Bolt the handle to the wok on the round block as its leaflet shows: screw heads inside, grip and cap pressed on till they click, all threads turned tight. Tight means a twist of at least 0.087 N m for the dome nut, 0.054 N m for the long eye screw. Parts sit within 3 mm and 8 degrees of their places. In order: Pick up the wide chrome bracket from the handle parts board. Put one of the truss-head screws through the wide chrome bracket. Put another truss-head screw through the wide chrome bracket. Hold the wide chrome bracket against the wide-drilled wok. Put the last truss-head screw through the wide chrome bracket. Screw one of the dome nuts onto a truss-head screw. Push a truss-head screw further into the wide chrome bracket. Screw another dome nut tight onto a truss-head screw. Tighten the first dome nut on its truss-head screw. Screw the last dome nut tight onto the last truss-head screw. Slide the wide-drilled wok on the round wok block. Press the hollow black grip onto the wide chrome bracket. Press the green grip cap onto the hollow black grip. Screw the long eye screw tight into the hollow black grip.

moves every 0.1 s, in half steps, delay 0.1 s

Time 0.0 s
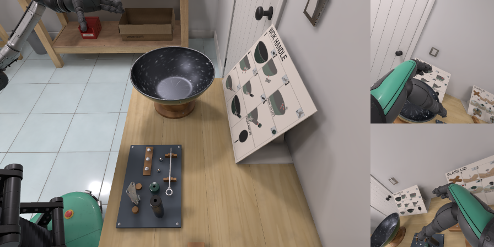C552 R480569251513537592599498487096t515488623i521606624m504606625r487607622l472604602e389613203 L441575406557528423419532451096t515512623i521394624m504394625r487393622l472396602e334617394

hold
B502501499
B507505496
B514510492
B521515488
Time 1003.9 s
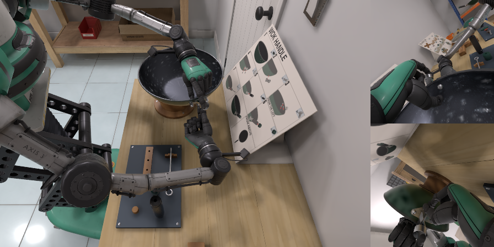C552 R509636371479445581475583550000t532546618i521542620m507545563r490543556l478541551e448611300 L509627371518587455467549581037t518485624i513411625m506455563r490457556l478458551e425588458

Rt492485503i489521507m500497508r500497506l501498507
Rt493484504i489525508m500499508r500498508
Rt495486503i492523506m499500506
Rt492494502i493523505r500500504l500500502
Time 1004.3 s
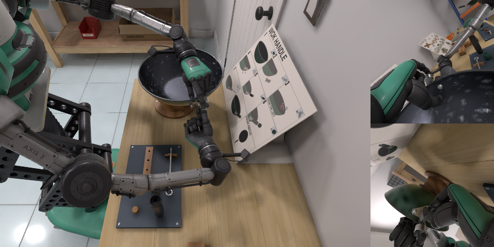C552 R510635370479445581476583550000t527532621i517547624m507543572r490540563l479539558e448610299 L509627370518587455467548581038t518486624i514412625m506455563r490457556l478458551e425588458

R495504509t492499501i494523503 Li502516500
Rt493501502i494525503
Rt495502502i495526502
Rt497502501i494528503
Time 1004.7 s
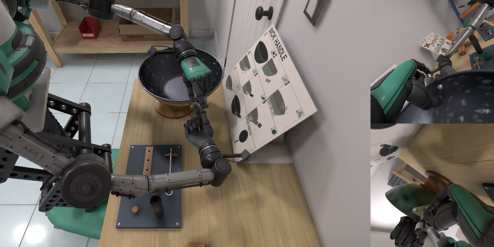C552 R510635370479445581476583551003t518529623i517550623m506543574r490540566l478539559e448610299 L509627370518588455467548581038t518486624i514412625m506455563r490457556l478458551e425588458

Ri494529503
Ri494529504
Rt500501500i494529505
Ri497509502
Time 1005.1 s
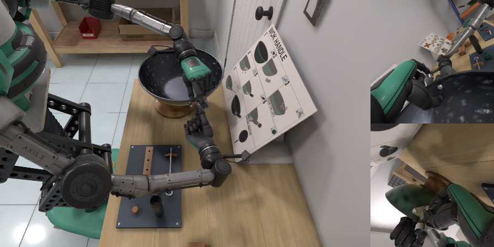C552 R509636370479445581476583550009t516531624i515567625m506544574r490540566l478539559e448610299 L509627371518588455467548581037t518486624i514412625m506455563r490457556l478458551e425588458

R503504496t499501501i500487501
R509518482i500483500
R512528474i500486499
R509520482
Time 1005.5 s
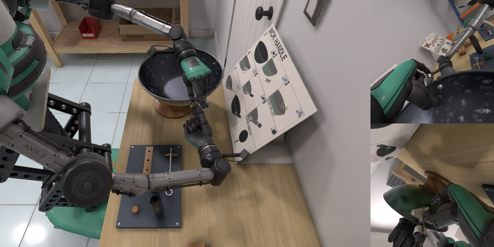C552 R510637370479445581475583550010t516532624i514570628m506543574r490540566l478539559e449610301 L509627371518587455467549581037t518486624i514412625m506455563r490457556l478458551e425588458

R504508494500502500500
hold
hold
R502500499
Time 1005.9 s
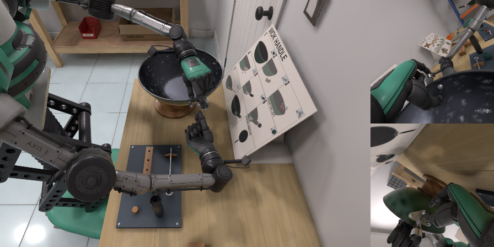C552 R510640368479445581476583550007t515532625i515564627m506543574r490540566l478539559e450610302 L509627371518587455467549581037t518486624i514412625m506455563r490457556l478458551e425588458

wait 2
R504502500
hold
R503500501
hold
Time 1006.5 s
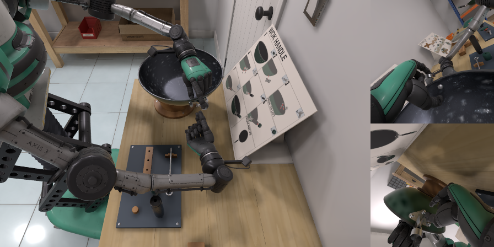C552 R511640367480445581476583550007t515532625i515564626m506543574r490540566l478539559e451609303 L509627371518587455467549581037t518486624i514412625m506455563r490457556l478458551e425588458

hold
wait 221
L502500499500500500500
hold
Li502515500
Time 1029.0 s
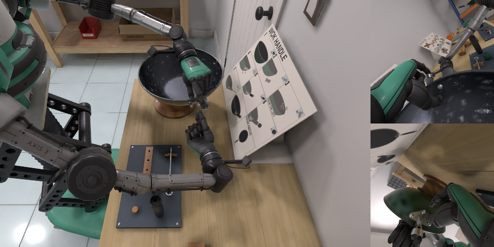C552 R511640368480445581476583550007t515532625i515564626m506543574r490540566l478539559e450609303 L509627370517588456467547582036t519485624i514413625m506455563r490457556l478458551e426587458

hold
L500500500500500500500
hold
hold
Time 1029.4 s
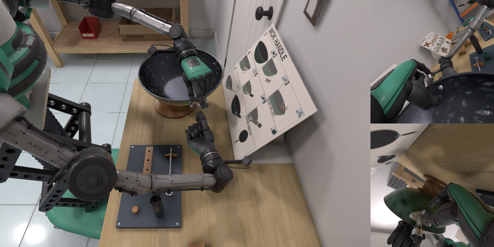C552 R511640368480445581476583550007t515532625i515564626m506543574r490540566l478539559e450609303 L509627370517588457466547582035t519485624i515414626m506455563r490457556l478458551e426586458

hold
hold
L500500500500500500500
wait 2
Lt498482497i502518498
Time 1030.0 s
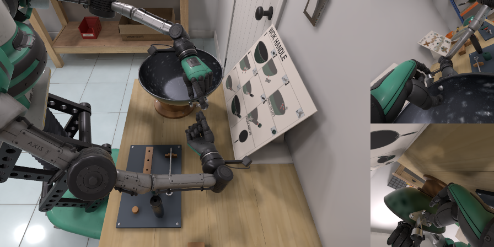C552 R511640368480445581476583550007t515532625i515564626m506543574r490540566l478539559e450609303 L509627370516589457465546582035t519485624i515415626m506455563r490457556l478458551e426586458

hold
Lt497487498i501514499m500500502r500500501l500501501
Lt497500501i501503501m500501506r500502503l500500503
Lt496512501i500493501m500502508r500503506l501502507
Lt496515500i501491500m500500506r500501505l501502505
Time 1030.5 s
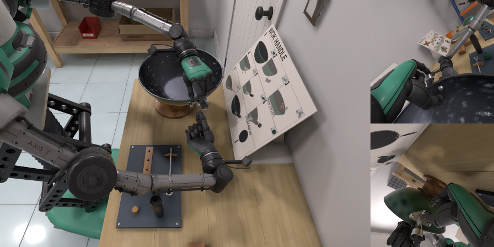C552 R511640367480445581476583550007t515532625i515564626m506543574r490540566l478539559e450609303 L509626370516589457466546582035t519485625i514414626m506456566r490458558l478459553e426586458

Lt496516499i501492499m500500506r500501504
Ll500500502
Lt500502500i500499500m500500503r500500502l500500502
Li500501500r500500502
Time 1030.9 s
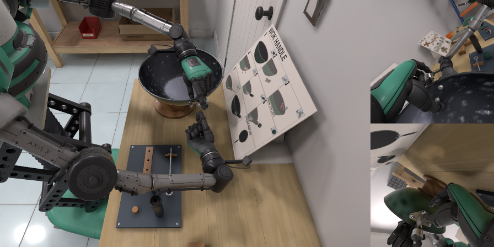C552 R511640368480445581476583550007t515532625i515564626m506543574r490540566l478539559e451609303 L509627370517589457466547582055t515501624i515406625m506456574r490460564l478460558e426586458

Lr500500502
Lr500500502l501500501
Li500502500
R497498495497498495500t500494500i498505500 L498496505497502499500t500494500i500508500
R497496490497494488500i498506500 L496492511496502495500t500489500i500513500
R496494482496490478500i498505500 L493480519496502495500t500489500i500513500
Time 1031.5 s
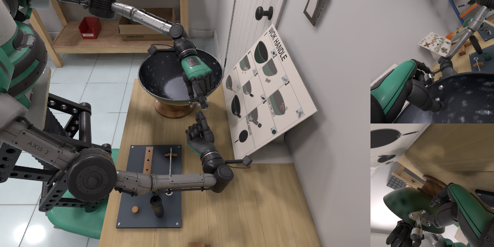C552 R511640366476447581478584549012t515528625i514567627m506544574r490540566l478539559e451609302 L509626371518587455467548581047t515495625i515411625m506456574r490460566l479461559e425587459

R495492480496486469500 L491466522t500489500i500500501
R495492480498484463500 L492454530500496500500t500490500i500499500
R497492484500484462500 L498456532502492504500t500491500
R498494486501484464500 L504468527503488507500t500502500i500504500
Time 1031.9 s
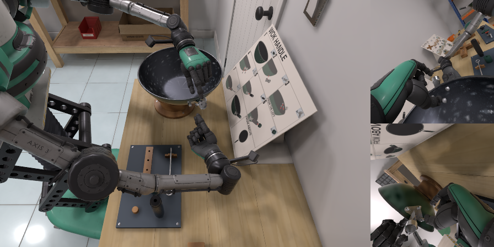C552 R509639362456456578494588546015t515526625i514569627m506544574r490540566l478539559e454605302 L508618377519587455465549580034t515482625i515412625m506456574r490460566l479461559e423584464

R499494485501484464500 L510482520503484507500t500503500i500501500
R499494485501482464500 L512492516505482506500t500498500i500506500
R500494487502482463500 L514494515506484508500t500497500i500509500e504464509
R498492487502482463500 L513496514506484508500t500497500i500512500
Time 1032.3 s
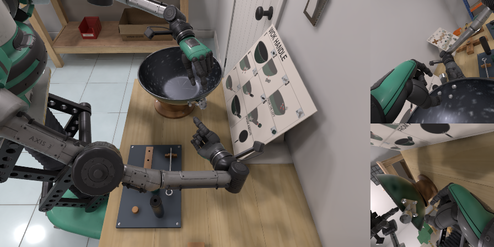C552 R509638359439468573509588547015t515526625i514569627m506544574r490540566l478539559e456603303 L510616380519589460455544578032t515483625i515416625m506456574r490460566l479461559e423579467

R497494488501484464500 L513496514505482506500t500497500i500507500
R498492487500484462500 L513498514503482507500t500493499i500505500m500500499r500500499
R498494486502484463500 L513496514504482509500t500501500i500501500m500501500r501500500
R498492487502482463500i499501500 L513498514506484508500t500499500i500503500m500500501r500500501
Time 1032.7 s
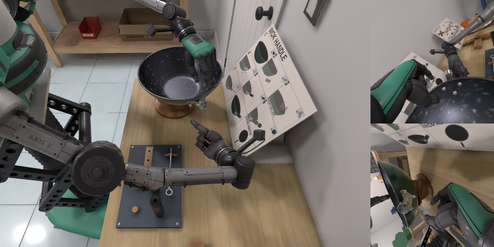C552 R508638356425485564526583550015t515526625i514569627m506544574r490540566l478539559e458600301 L513616383518592465443539573022t515478624i515426625m506456574r490460566l479461559e424573468

R497492488501482464500 L513498514505484506500t500493499i501509499m500500499r500500499l500500499
R497492488501484464500 L514498515505482506500t500499500i500501500m500499500r499500500l500501500
R496492487502484463500 L513496514506482508500i500499500
R498492486502484463500 L513496514506482508500m500500501r500500501l500500501
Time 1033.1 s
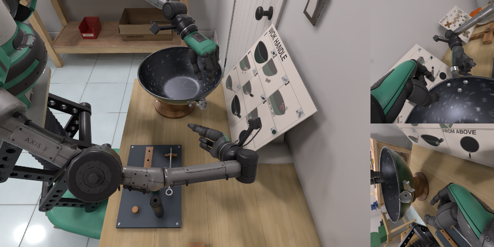C552 R507637354416505554540574555015t515526625i514569627m506544574r490540566l478539559e457599298 L516615387517594471433533566018t515476624i516430625m506456573r490460565l479461559e425566468

R496492487502482463500 L513498514506484508500e510460489
R496492487501484464500 L514498515505484506500e508462489
R493492486501484464500e490492465 L516496515505482506500
R491490482501484464500e488490461 L514498515506482508500
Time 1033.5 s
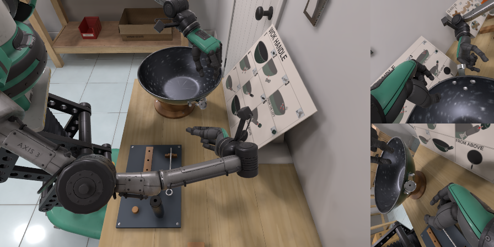C552 R506637350414530542551559562015t515526625i514569627m506544574r490540566l478539559e455598290 L519615390515596477422526558022t515478625i515427625m506456574r490460566l479461560e427557465

R490488478502482463500e485492460 L513496514506482508500
R489488472501482464500 L513498514506484508500
R484488468499482465500 L514498515505484506500
R481484460499482465500 L514496515505482506500
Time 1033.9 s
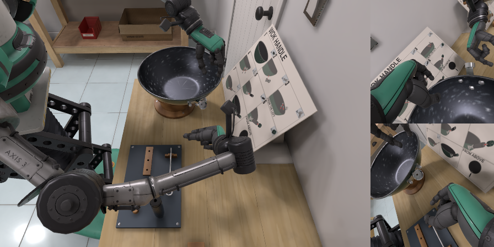C552 R504635345419548533556547568015t515526625i514569627m506544574r490540566l478539559e452597284 L522615393512598482416520550022t515478625i515427625m506456574r490460566l479461560e428553463

R478484455499480465500 L513498514506482508500
R477484451500480467500i500501500m499500500 L515496513506482508500
R477484451500480467500 L513498514506484508500
R477484451499480465500 L514498515505484506500
